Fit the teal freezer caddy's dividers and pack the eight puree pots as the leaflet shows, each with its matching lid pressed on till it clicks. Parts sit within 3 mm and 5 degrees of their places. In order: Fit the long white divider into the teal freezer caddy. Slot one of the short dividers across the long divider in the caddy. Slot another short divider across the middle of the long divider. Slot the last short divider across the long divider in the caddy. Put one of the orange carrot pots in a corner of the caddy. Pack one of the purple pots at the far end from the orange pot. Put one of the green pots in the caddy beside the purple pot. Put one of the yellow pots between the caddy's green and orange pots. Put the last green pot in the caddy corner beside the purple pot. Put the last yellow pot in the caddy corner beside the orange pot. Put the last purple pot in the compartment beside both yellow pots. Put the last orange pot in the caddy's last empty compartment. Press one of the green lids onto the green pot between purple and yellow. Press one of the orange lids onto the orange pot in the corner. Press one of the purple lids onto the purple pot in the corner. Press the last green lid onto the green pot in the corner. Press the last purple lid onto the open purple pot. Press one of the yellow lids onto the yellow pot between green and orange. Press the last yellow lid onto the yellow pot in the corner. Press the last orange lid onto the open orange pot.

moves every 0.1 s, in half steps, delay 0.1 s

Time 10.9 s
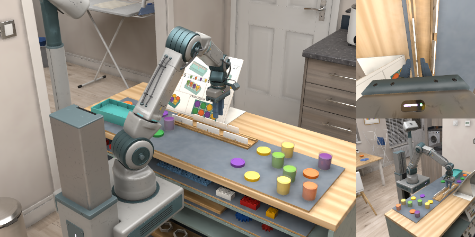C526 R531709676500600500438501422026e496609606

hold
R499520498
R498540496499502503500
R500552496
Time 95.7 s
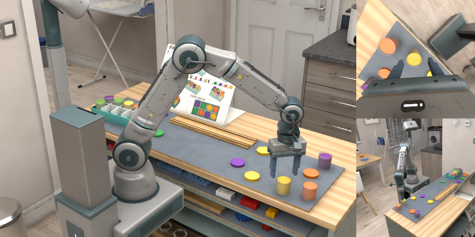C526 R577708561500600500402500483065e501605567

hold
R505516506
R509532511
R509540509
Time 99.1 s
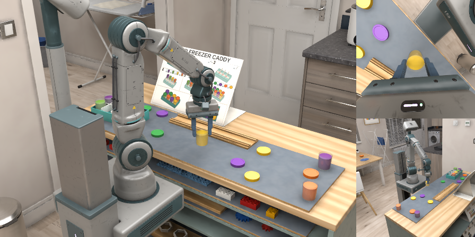C526 R508701625500600500402500483047e455592576

R416488577500500500500
R416488577
R416490577
R416490577
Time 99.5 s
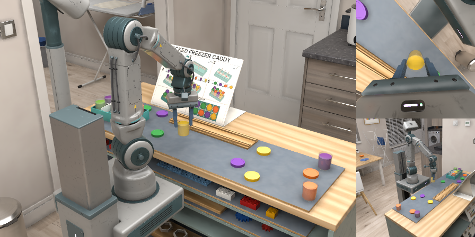C526 R491699641501600500402500483047e453592577

R416488577
R416488577
R418488576
R416490577
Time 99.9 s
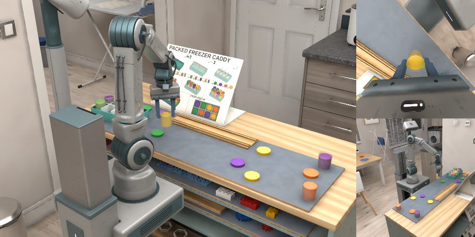C526 R473697656500600500402500483047e457593583

R416490577500500500500
R416488577
R416488577e536516565
R416488577e531522569
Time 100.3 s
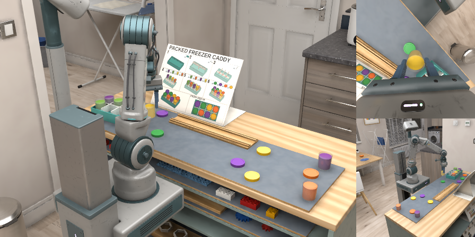C526 R456694672500600499402500483047e463595594

R418490576502500499500e523526575
R419492573
R431500561
R451510543
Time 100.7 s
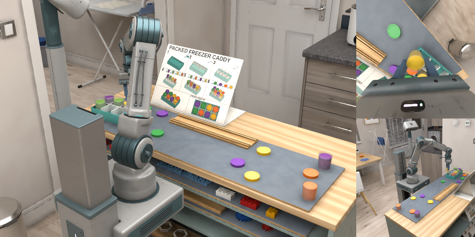C526 R440693687500600500402500483047e466601610

R475510522
hold
hold
hold
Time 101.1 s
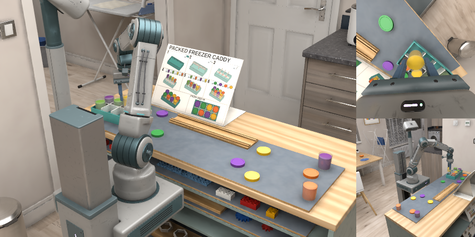C526 R436694689500600500401500483047e466602613

R500500500
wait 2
R502516504
R502532505
R502548505
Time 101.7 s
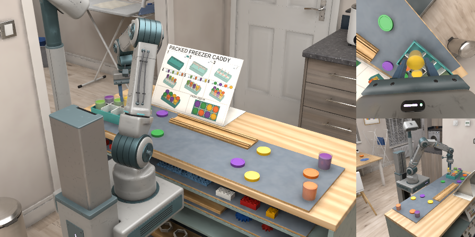C526 R437698690500600500401500483047e467603615

R503552501
R502550499
R500542500
R500530500
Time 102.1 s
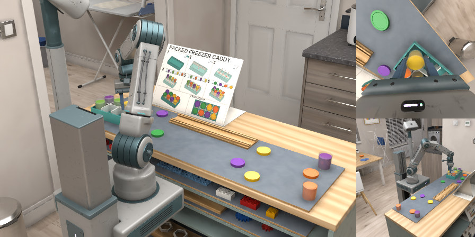C526 R437708690500600500401500483047e468606620

R500516500
R500508500
R500506500500500500518
hold
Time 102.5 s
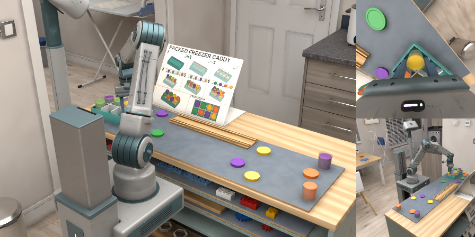C526 R437710690500600500401500483047e468607621

hold
hold
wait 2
R500476500
R505452496
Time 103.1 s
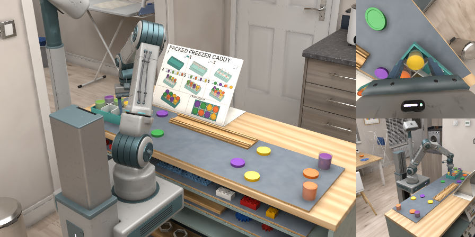C526 R437710690500600500401500483065e468607620

R534448483
R568462465
R593482454
R602496448
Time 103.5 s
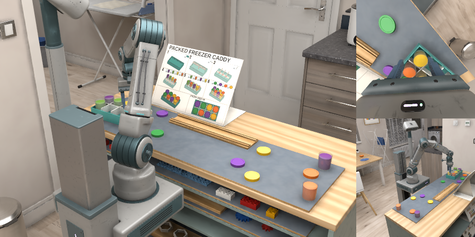C526 R446701686500600500401500483065e469601609

R604504449
R604504449
R604502449
R605504447498500501500
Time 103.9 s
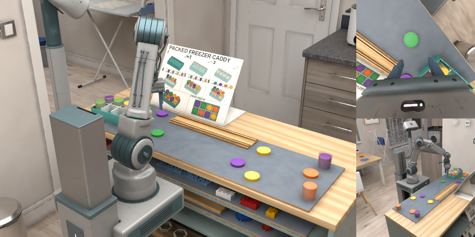C526 R467702676500600500401500483065e471597598

R606504448
R606504448e516494467
R604504449
R604504447
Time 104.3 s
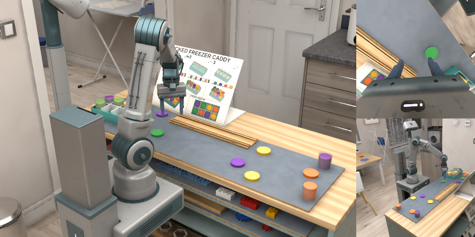C526 R489703665500600500402500483065e473596592

R604502449500500500500
R604502449
R606504448
R606504448
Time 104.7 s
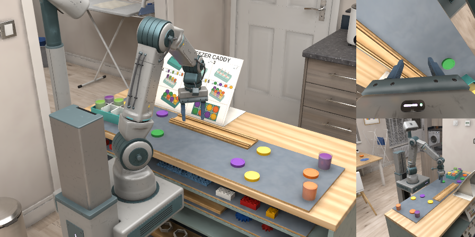C526 R510703654500600500402500483065e478597588

R604504449
R604504449
R604504449
R606504448500500500500
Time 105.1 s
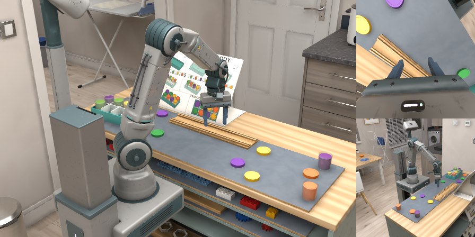C526 R532704644500600500402500483065e486599586

R606504448e555520482
R604504449e557524481
R604504449
R605504451
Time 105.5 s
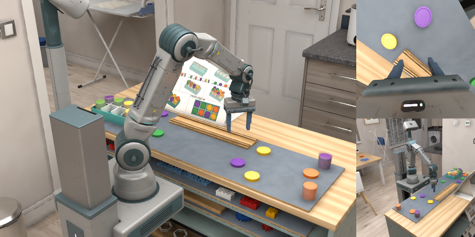C526 R553705633499600500402500483065e497603582

R604504449
R606504448
R604504449
R605504451
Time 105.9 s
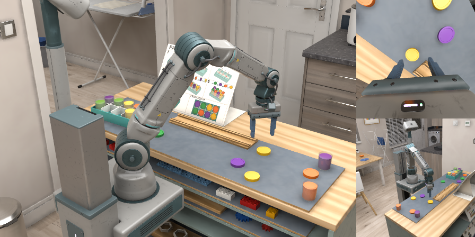C526 R575706622500600500402500483065e509611579

R606504448
R606504448
R604506449500500500500
R605504451
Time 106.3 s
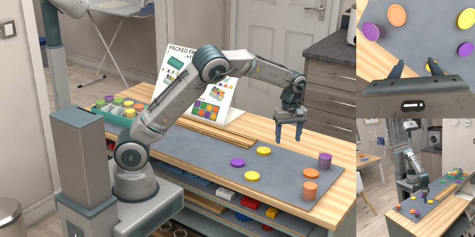C526 R596707611500600500402500483065e522622577

R605504451
R600504453
R582504463
R560502473
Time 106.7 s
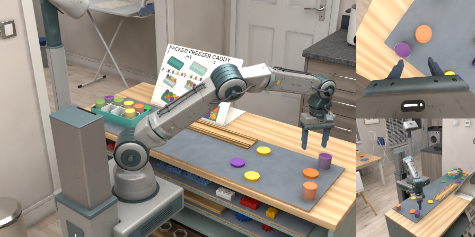C526 R617708601499600500402499483065e535639577

R533500485
hold
hold
hold
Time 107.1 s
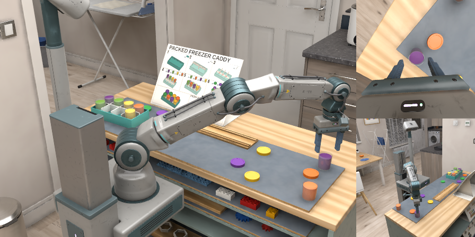C526 R623708598500600500402500483065e538644577

hold
R497518499
R496534500
R496542500
